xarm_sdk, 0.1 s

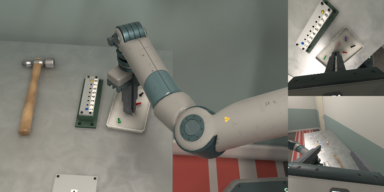R 639 -360 1310, 55 72 -43, 77 -63 -7, 128. L 552 -151 818, -1 2 -100, -77 -64 -1, 7. Camera 634 815 1839, -9 -70 -71, -100 9 4
right.set_servo_cartesian([638.9, -360.2, 1309.9, -171.3, -64.3, 42.9])
right.set_gripper_position(850)
left.set_servo_cartesian([551.8, -150.6, 817.6, -179.7, 1.1, -49.9])
left.set_gripper_position(49)

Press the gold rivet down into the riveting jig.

right.set_servo_cartesian([638.9, -360.2, 1309.9, -171.5, -64.2, 43.1])
left.set_servo_cartesian([550.1, -150.2, 822.0, -179.7, 1.2, -56.2])
left.set_gripper_position(51)
